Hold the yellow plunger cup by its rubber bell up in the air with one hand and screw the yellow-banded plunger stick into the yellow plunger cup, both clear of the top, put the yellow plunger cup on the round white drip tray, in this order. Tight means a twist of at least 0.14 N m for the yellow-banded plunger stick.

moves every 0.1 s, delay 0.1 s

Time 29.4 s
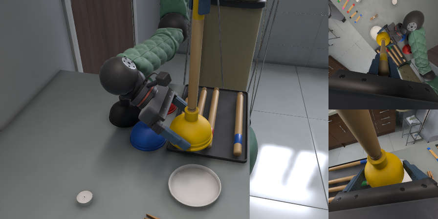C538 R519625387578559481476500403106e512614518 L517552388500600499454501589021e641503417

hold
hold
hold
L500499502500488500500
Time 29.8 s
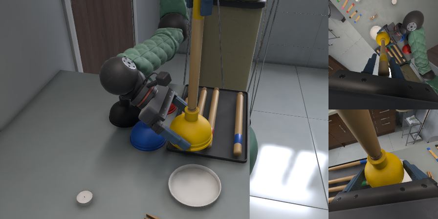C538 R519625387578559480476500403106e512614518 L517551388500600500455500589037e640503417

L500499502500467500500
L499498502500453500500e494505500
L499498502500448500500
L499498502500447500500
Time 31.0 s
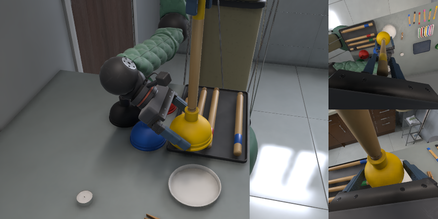C538 R519625387578559480476500403106e512614518 L517551388500600500445500417037e640506417

L499498502500446500500e493506500
L500498501500448500500
L500498501500447500500
L499499502500447500500e492507500
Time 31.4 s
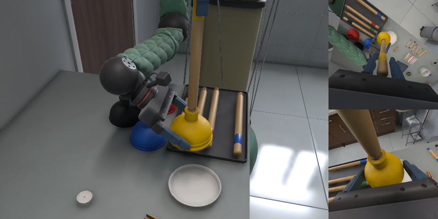C538 R519625387578559480476500403106e512614518 L517551388500600500530500404037e640509417

L499499502500447500500
L499499502500447500500
L499499502500446500500e491507500
L499498502500447500500
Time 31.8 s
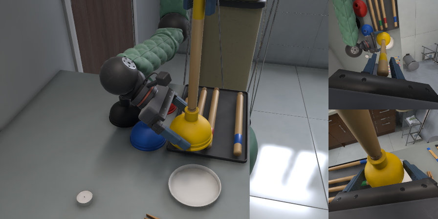C538 R519625387578559480476500403106e512614518 L517552388500600500584500446037e640511417

L500497502500448500500
L500499502500447500500
L499499501500448500500e493508501
L499499502500447500500
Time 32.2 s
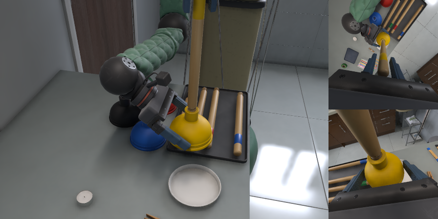C538 R519625387578559480476500403106e512614518 L517552388500600500598500521037e639514418

L499498502500447500500
L499499502500446500500e491508500
L499498501499448500500
L500498502499458500500
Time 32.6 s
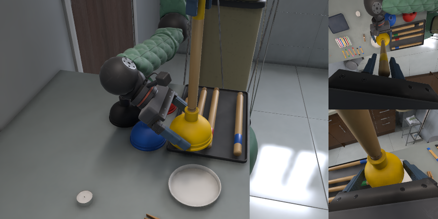C538 R519625387578559480476500403106e512614518 L517552388500600500554500584037e638516418

L500498502500476500500
L500499502500490500500
L499499502500494500500
L499498502500494500500
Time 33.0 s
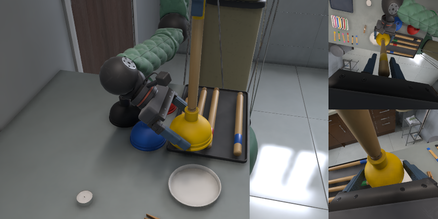C538 R519625387578559480476500403106e512614518 L517552388500600500524500597037e638518418

L499498501500494500500
L500498501500494500500
L500498502500494499500
L500498502500495500500
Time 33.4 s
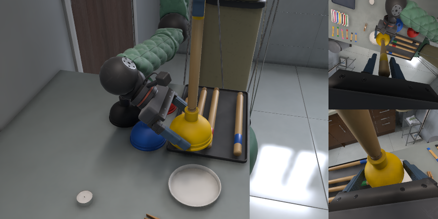C538 R519625387578559480476500403106e512614518 L517551388500600500514500599037e638519418

L499499502500495500500
L499499502500494500500
L499498502500494500500e494500500
L499498501499494500500
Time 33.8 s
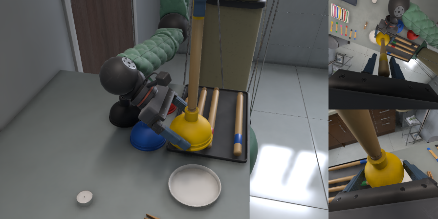C538 R519625387578559480476500403106e512614518 L517552388500600500506500600037e638520418

L500498501499494500500
L498499503500494500500e492508501
L494496504499495500500e480537507
L494497503499495500500e467568516
